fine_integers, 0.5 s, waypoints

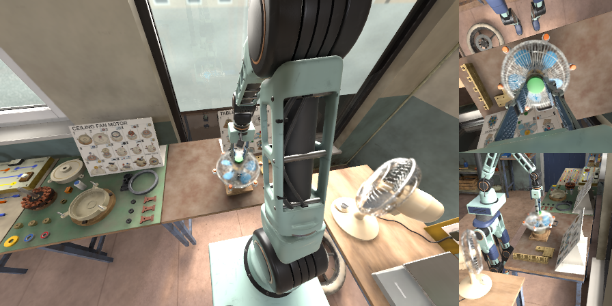R 440 -4 238, 0 1 -100, 0 100 1, 42. Base. Camera -8 121 789, 65 -12 -75, -18 -98 0
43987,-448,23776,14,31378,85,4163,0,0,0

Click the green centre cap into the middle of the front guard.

43989,-447,23776,16,31466,-12,5784,-8,24,0
